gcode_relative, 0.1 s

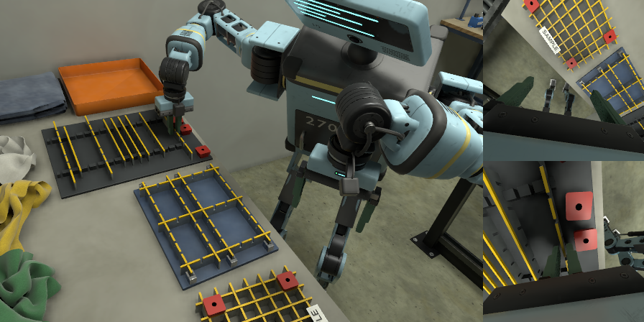R 190 -498 36, 0 -2 -100, -82 57 -1, 13. L 540 59 257, 0 0 -100, 0 -100 0, 110. Base. Camera 1065 76 730, -74 -28 -61, -42 90 10

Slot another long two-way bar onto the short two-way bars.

T1 G91 G1 X0.0 Y0.0 Z0.0 A0.0 B0.0 C0.0 S0.5
